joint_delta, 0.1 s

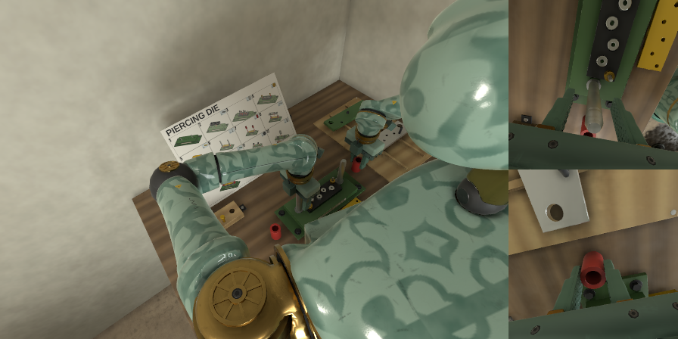R joints 83 43 -112 99 -125 73 -65, 438 -230 34, 0 0 -100, -97 -26 0, 30. L joints 79 19 -101 108 100 -96 47, 355 30 90, 0 0 -100, -97 -26 0, 52. Torso joints 389. Base. Camera -12 215 779, 60 -12 -79, -33 -94 -12

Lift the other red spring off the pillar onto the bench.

R501500500501500501501512 L489497497491487505494480 B500500500
